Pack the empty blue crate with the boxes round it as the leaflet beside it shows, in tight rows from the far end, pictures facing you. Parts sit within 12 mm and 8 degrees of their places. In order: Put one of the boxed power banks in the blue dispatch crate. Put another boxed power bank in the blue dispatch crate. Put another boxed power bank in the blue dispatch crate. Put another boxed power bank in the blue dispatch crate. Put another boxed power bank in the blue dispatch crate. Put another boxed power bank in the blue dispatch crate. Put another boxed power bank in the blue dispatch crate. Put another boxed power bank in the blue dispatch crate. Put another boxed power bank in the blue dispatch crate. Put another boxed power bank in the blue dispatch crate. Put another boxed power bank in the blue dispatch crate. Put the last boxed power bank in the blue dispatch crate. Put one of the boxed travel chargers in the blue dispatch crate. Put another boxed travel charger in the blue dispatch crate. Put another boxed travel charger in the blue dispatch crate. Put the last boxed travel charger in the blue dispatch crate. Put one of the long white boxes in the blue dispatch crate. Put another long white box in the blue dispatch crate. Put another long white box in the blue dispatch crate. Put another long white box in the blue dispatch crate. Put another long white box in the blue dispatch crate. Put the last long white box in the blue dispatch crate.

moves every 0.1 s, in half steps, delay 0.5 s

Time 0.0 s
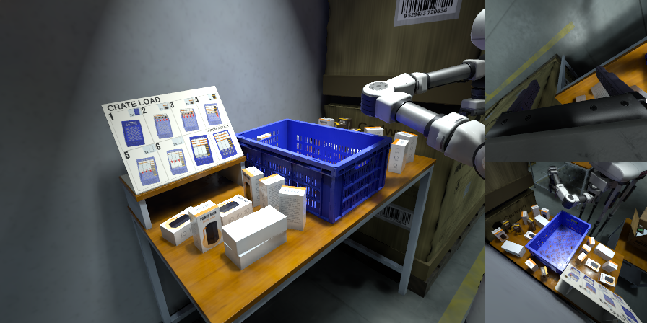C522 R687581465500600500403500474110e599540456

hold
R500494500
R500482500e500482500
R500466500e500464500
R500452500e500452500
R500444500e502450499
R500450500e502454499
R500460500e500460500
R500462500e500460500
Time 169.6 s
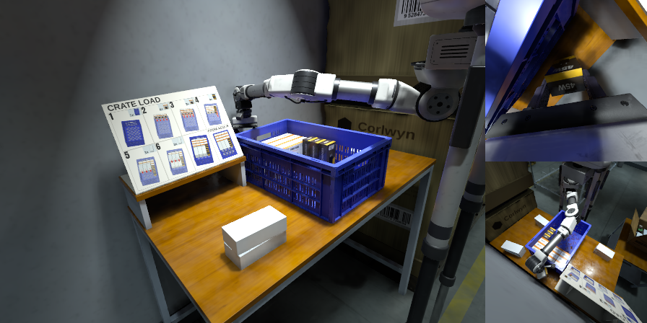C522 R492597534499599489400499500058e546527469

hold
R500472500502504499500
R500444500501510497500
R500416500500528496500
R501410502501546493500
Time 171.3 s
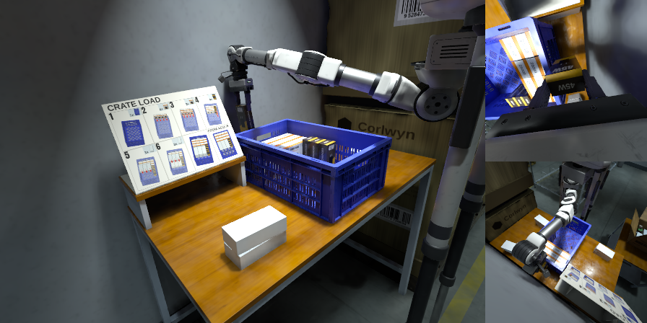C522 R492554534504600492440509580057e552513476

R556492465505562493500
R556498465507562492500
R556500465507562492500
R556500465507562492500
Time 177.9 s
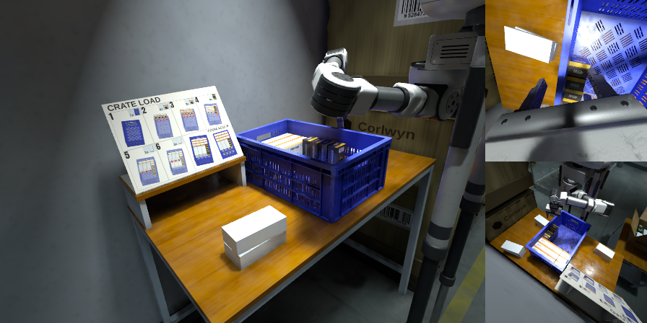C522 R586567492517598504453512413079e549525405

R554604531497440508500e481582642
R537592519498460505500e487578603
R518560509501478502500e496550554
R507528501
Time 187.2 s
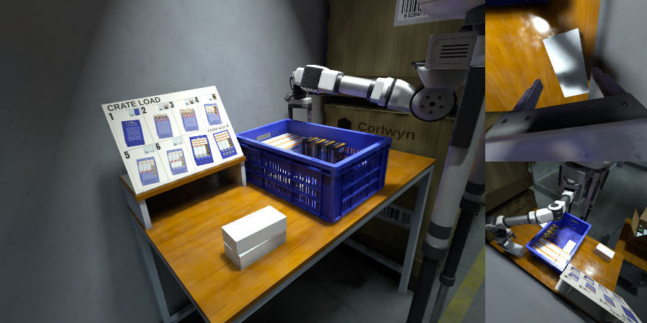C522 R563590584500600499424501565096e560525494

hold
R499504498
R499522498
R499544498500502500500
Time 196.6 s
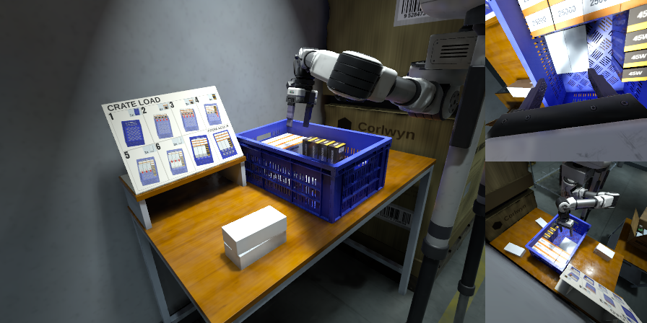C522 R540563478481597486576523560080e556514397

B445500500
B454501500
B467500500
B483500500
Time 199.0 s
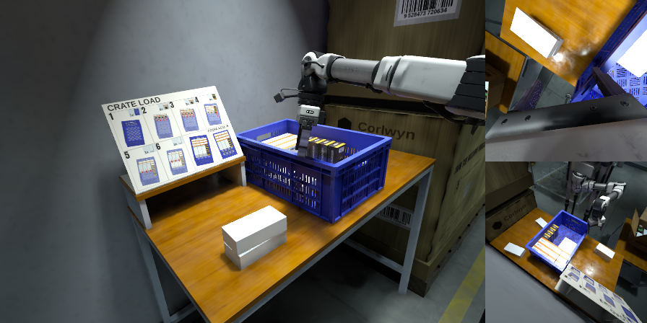C522 R531566419478596484512519598096e590519351

R480546488
R492522497
hold
hold
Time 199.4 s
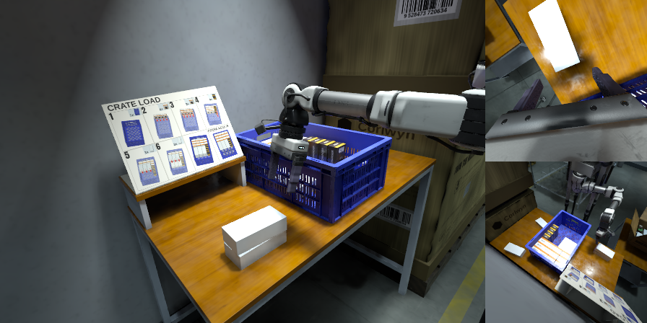C522 R514585404475595483457505590096e590531348

hold
R500500500
R500504500
R495522498
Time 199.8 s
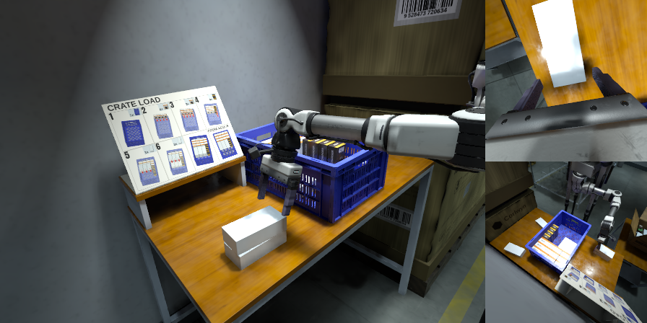C522 R509596400474595482445501584096e589537348

R488544495
R485554492
R487548491500500500473
R493530495
R496514497
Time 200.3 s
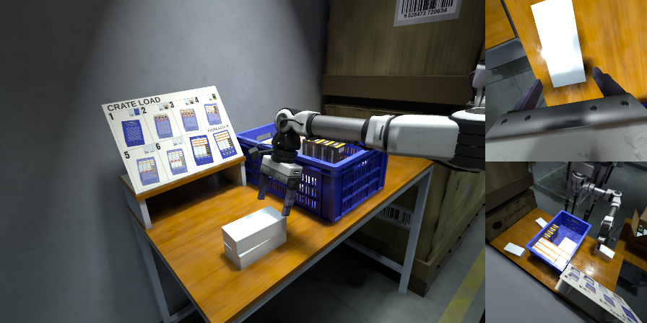C522 R509597400474595482445501584096e589537348

hold
hold
R500500500
hold
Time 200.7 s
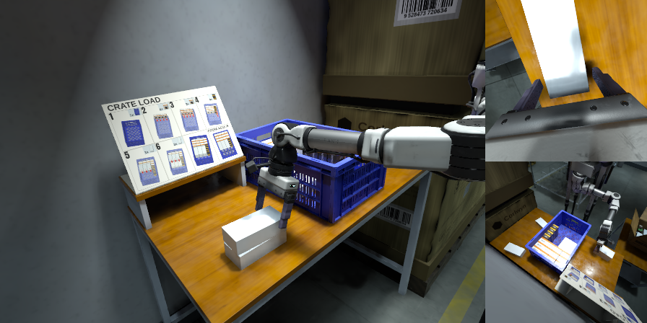C522 R507606399474595482445501584096e588542349

hold
R500500500500500500495
hold
hold
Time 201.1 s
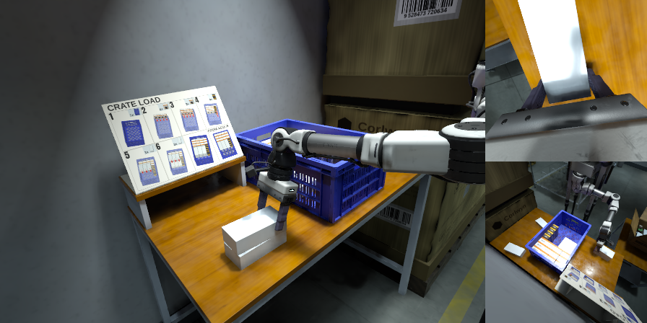C522 R506608399474595482445501584074e588543349

R503474501
R506444508500504500500
R521414523501514497500
R536396540500524496500
R545384549500532496500
R549382556502538495500e505450502
R556386561501542493500
R563396571501546493500
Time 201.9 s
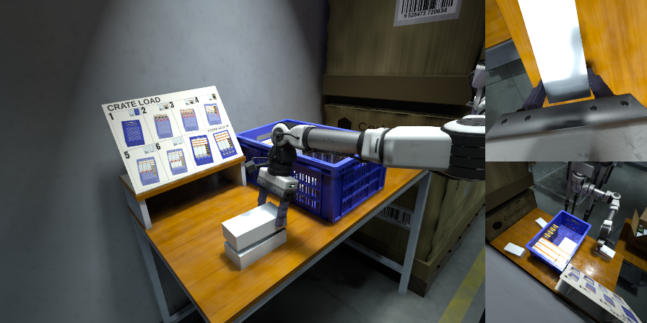C522 R507603399474595483446501584073e589540348

R573412582502548495500
R582430591503550496500
R588450599502550499500
R593470603502550499500
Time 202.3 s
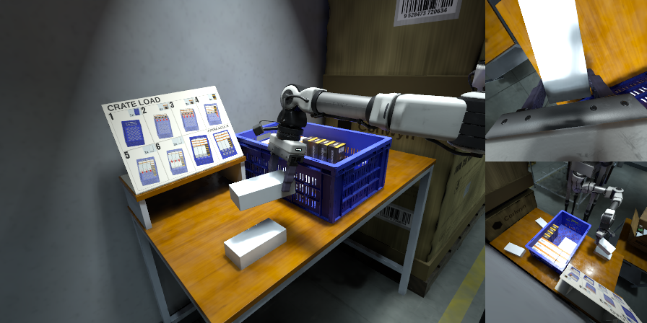C522 R515580408475596489465502594073e590529348

R597492606502550499500
R597512606504552500500
R591536599505550502500e465528536
R584560594504548503500
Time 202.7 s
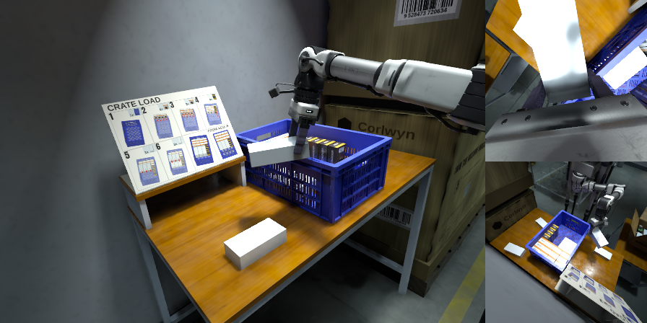C522 R530562424476597498498501600073e590521350

R572586580504546503500
R559606567505544504500
R545620549505540504500
R534624536503536505500
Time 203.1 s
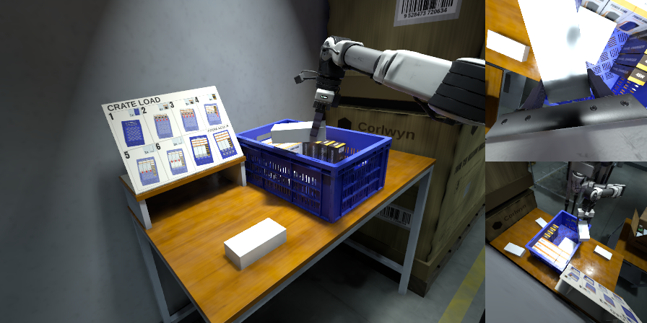C522 R549559446477597508533500594073e586520355

R522612525503528505500
R512592514505520504500
R505554504
R503522501
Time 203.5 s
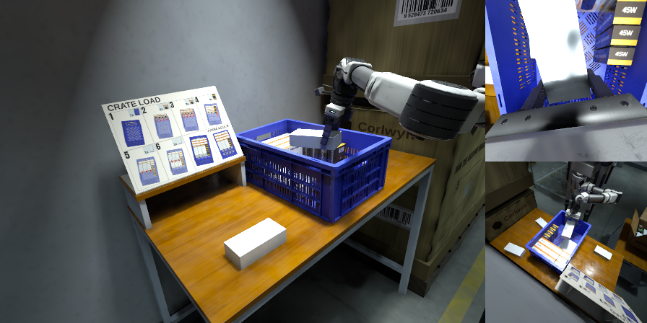C522 R563573461479596516559499581073e579529362

R500504500500500500500
hold
hold
hold
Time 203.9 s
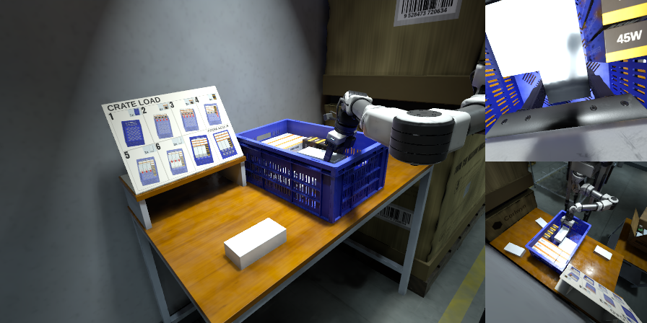C522 R569597468480595522576501564073e576541364

hold
R511508508
R519520515
R515540512
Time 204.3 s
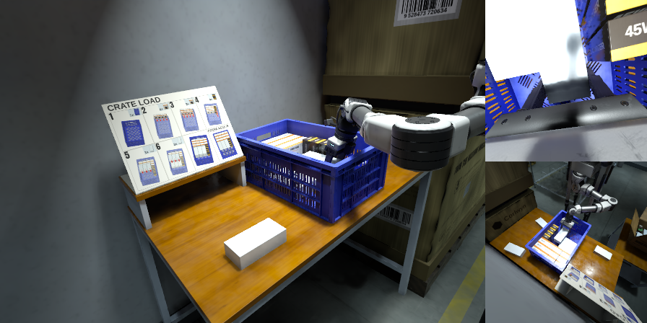C522 R570602468481595524578500562073e577543364

R506554504501502502500
R502556499
R500548500500500500510
R500528500500500500507
R500510500
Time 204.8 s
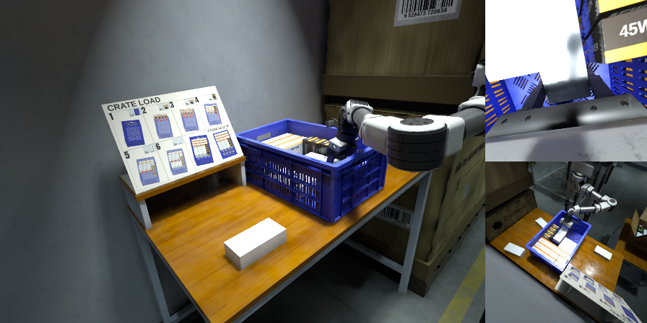C522 R572605470481595524578500562073e576544366

hold
hold
hold
hold
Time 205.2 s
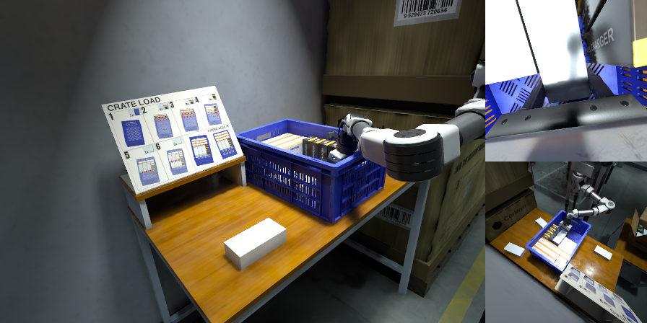C522 R572616471481595524579500562073e576550367

hold
R518500477493500495500
R534500456485500488500
R538500447482500487500
R527500448485498488500e512490476
R497502450491498491500
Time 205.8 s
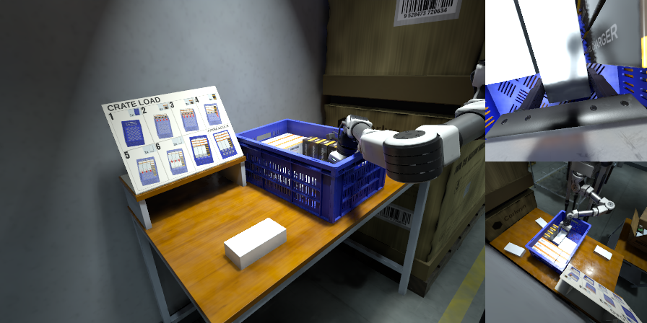C522 R572616470480595524579501562080e576551367

R466500455
R451500475
R456500498
R464500518
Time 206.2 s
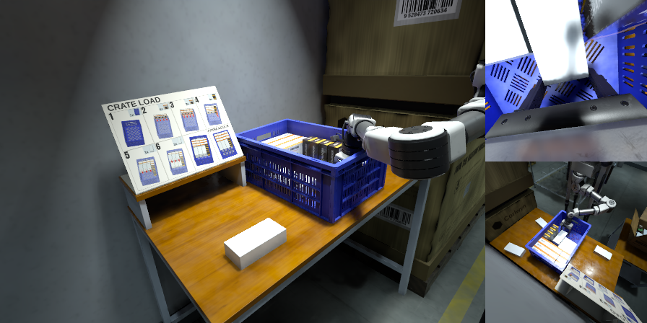C522 R578616462487598515579501562080e577548364

R469500532
R470500538
R470500538
R473500534
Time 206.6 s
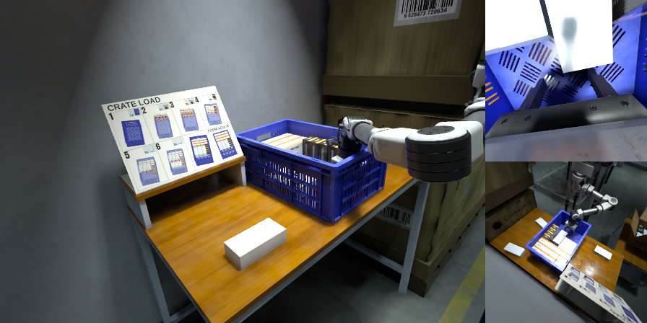C522 R573616455490599512578500563080e581546358

R478500527
R488500515
hold
hold
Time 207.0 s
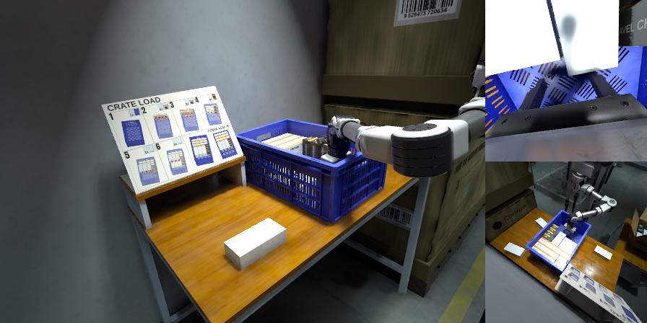C522 R566616461490599512578500562080e577546363

hold
R505478493
R511452486
R511426486499494498500
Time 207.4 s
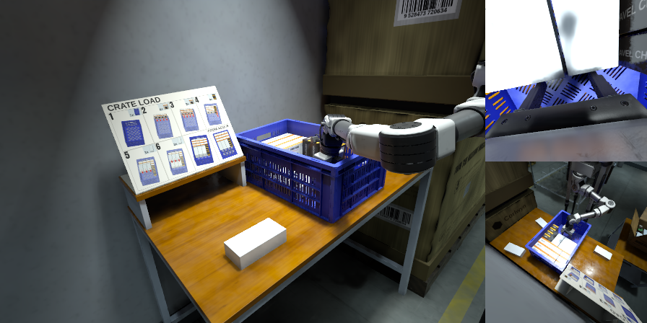C522 R562617466490599512578500562080e574547369

R507408492501486497516
R503388496500480496500
R499376498500474496500e502442504
R495370496499472494500e503440505
R489376488499470494500e508438503
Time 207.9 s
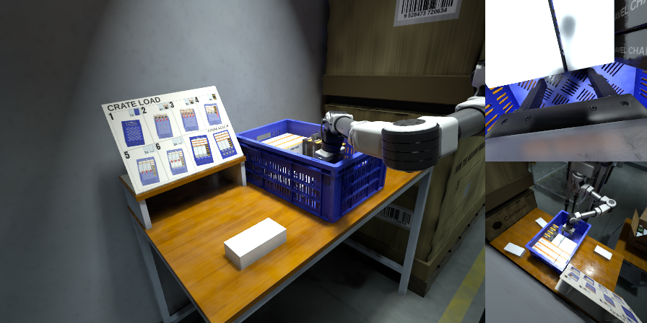C522 R563612464490599512578500562080e575544367

R465402462499466494500e520454481
R437436433499464494500
R417468412499464494500
R409490405499464494500
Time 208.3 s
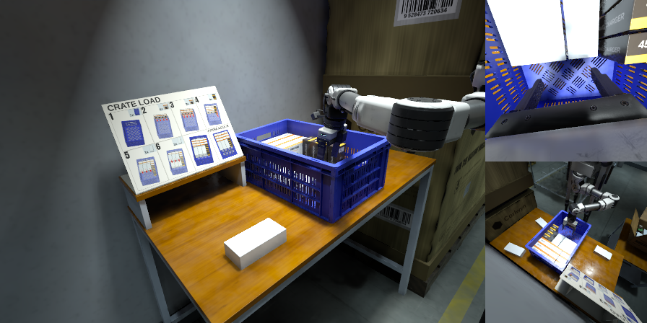C522 R564593463491599511571499571091e576533366

R408500403500462496500
R408502403498460496500
R408500403497460495500
R409500405497462495500
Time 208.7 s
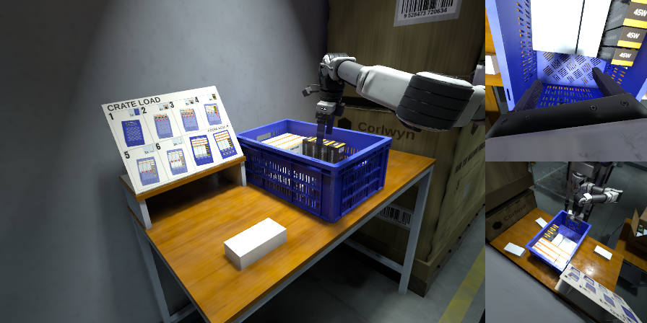C522 R557569456492599509550496587096e579524363

R408502403498462496500
R408500403496462497500
R408500403496462497500
R410502407496462497500
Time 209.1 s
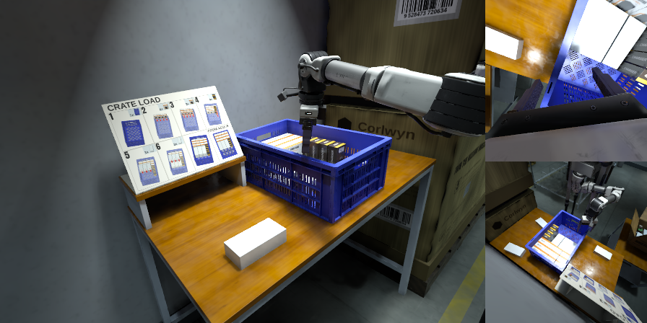C522 R538568436494600507524495597096e585524354

R411516409497464499500
R419534416497466499500
R443574441496466497500
R467608470496468497500e488560506
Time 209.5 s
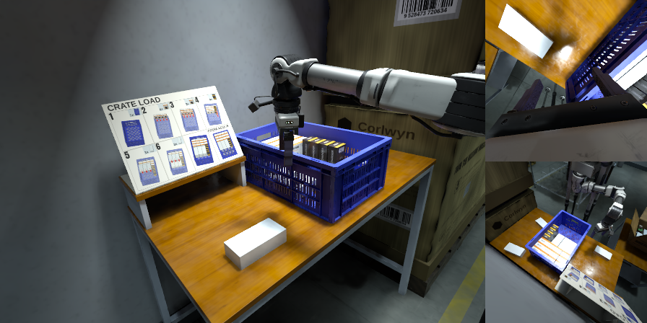C522 R519568416497600504497496600096e587524353

R487630491497470499500e494570496
R495630498498474501500
R500612500498480501500
R501588502497486499500
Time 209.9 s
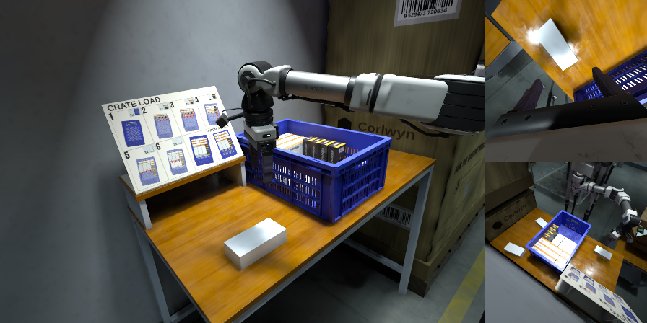C522 R501571396499600502471498596096e583525357

R501552502
R501522502
hold
R500500500
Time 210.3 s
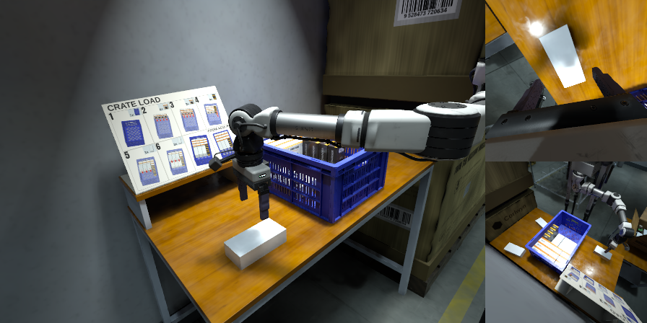C522 R497595392500600500451500587096e581537358

hold
hold
R500522500500492500500
R499546498500486500500
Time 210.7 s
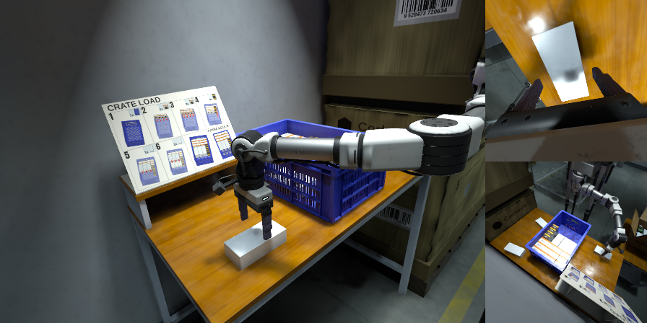C522 R497608392501600499445501584096e580543359

R499556498500488500500
R499550498501494502473
R500532500
R500516500500500500500
hold
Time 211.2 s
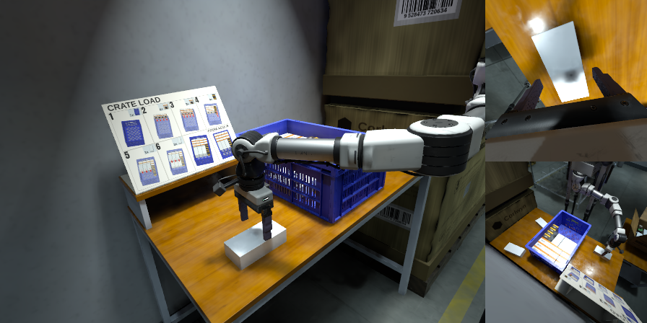C522 R497608392500600499445501584096e580544359

hold
hold
hold
R500500500500500500495
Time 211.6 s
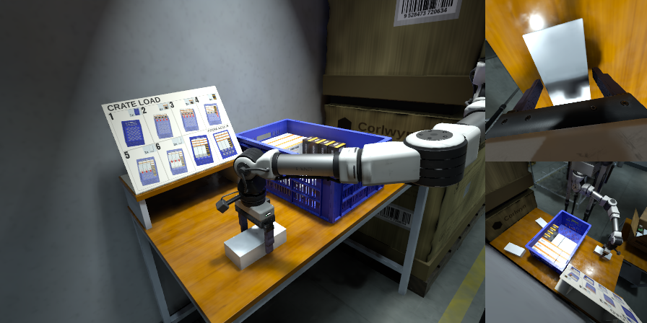C522 R497619392500600499439500579095e580549359

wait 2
R501476502
R505448509
R515420528
R525406550
R533396564
R535392569
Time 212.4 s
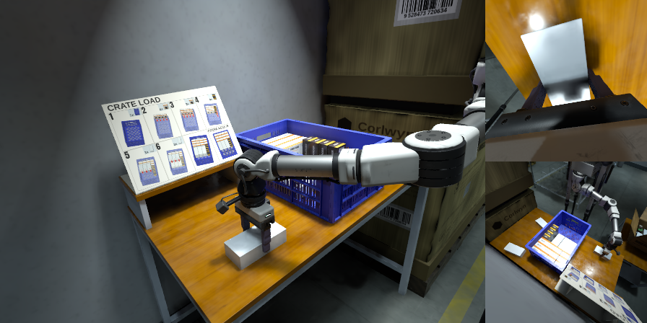C522 R497620392500600499439501579073e580549360

R535390569
R535390569
R536392571
R538394575502504499500
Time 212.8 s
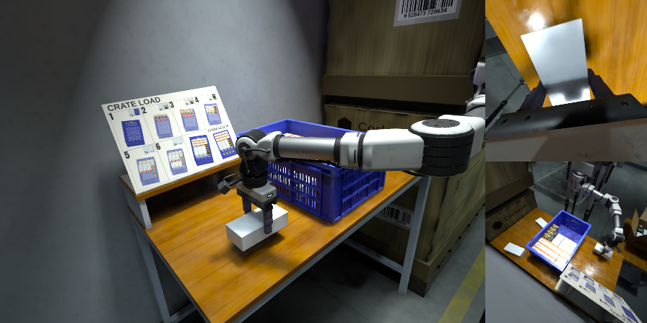C522 R499608396500600499439501579073e581542358

R541402580500518500500e489458531
R544412585500538500500
R545430587499564498500
R542448586499582498500e489464539
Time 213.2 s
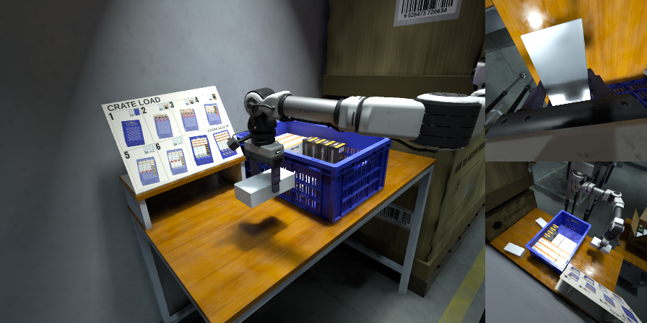C522 R507583412500600499439500579073e580530359

R541468585500592500500e489466539
R542480582502592499500e488480538
R542494582502592499500
R542510582500592500500
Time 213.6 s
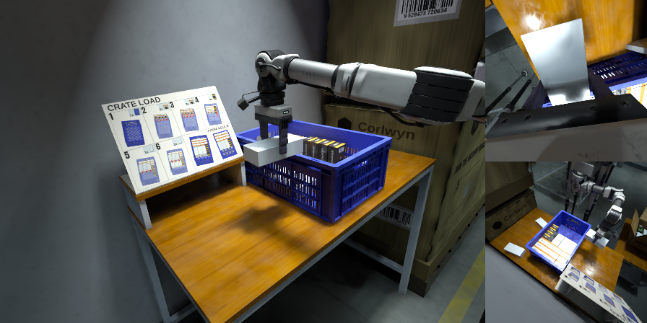C522 R515562428499600499450500587073e578520365

R542536582500592500500
R539562577500588500500
R530594559500560500500
R521616541500530500500
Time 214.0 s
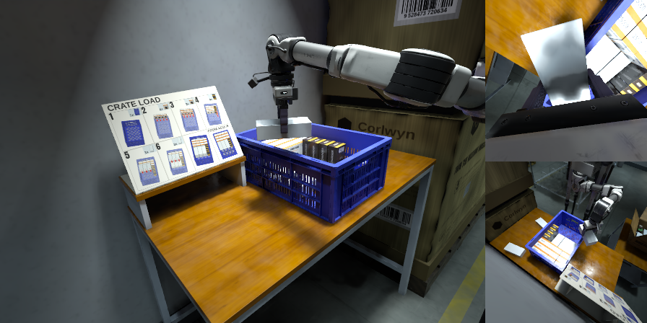C522 R524554446500600499510501599073e575514374

R510628520
R504628507
R500614500
R500590500
